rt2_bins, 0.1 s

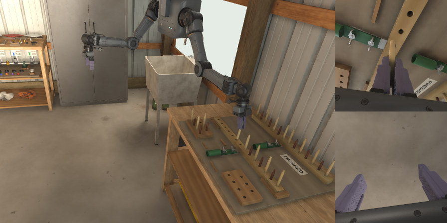R 595 -266 170, 0 0 -100, 0 100 0, 94. L 108 871 153, 2 25 -97, -100 6 -1, 11. Base. Camera 1108 1557 870, -50 -70 -50, -84 54 9

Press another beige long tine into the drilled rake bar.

0 128 128 128 128 128 128 0 127 132 124 128 128 128 255 128 128 128
